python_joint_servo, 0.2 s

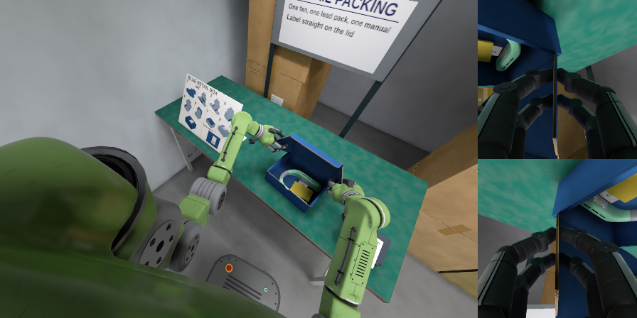R joints 0 -32 52 94 28 -79 -89, 559 -175 163, 72 9 -69, -28 94 -18, 0, tips 19 -5 145, 18 6 146, -18 5 146, -18 -7 146. L joints 6 8 40 56 72 -94 -138, 665 88 161, 43 -64 -64, 89 41 20, 0, tips 19 3 145, 18 -9 145, -18 -7 146, -18 5 145. Torso joints 751. Base. Camera 99 32 788, 52 26 -81, 44 -90 0
right.servo_j([-0.001, -0.567, 0.908, 1.635, 0.482, -1.374, -1.545])
right.gripper.move(0.000)
right.move_thumb(0.019, -0.005, 0.145)
right.move_index(0.018, 0.006, 0.146)
right.move_middle(-0.018, 0.005, 0.146)
right.move_ring(-0.018, -0.007, 0.146)
left.servo_j([0.104, 0.135, 0.706, 0.971, 1.254, -1.634, -2.405])
left.gripper.move(0.000)
left.move_thumb(0.019, 0.003, 0.145)
left.move_index(0.018, -0.009, 0.145)
left.move_middle(-0.018, -0.007, 0.146)
left.move_ring(-0.018, 0.005, 0.145)
torso.move(0.751)
base.move(0.000, 0.000, 0.000)

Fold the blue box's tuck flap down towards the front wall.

right.servo_j([-0.078, -0.539, 0.962, 1.583, 0.385, -1.471, -1.248])
right.move_thumb(0.018, 0.025, 0.124)
right.move_index(0.018, -0.036, 0.111)
right.move_middle(-0.018, -0.039, 0.109)
right.move_ring(-0.018, 0.036, 0.110)
left.servo_j([0.053, 0.048, 0.775, 1.036, 1.117, -1.570, -2.172])
left.move_thumb(0.019, -0.028, 0.123)
left.move_index(0.018, 0.033, 0.112)
left.move_middle(-0.018, 0.036, 0.110)
left.move_ring(-0.018, -0.037, 0.111)
